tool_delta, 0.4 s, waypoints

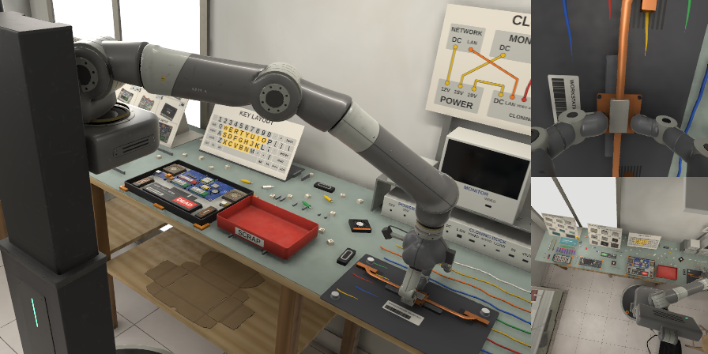R 400 745 917, 5 100 5, 61 -7 79, 24, tips 0 -25 158, 30 123 158, 0 23 160, -30 123 158. Base. Camera 768, 2 45 89, 100 -6 0

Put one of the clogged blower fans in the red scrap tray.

R500501486500500500499t500499500i500502500m500499500r500501500 B500500500
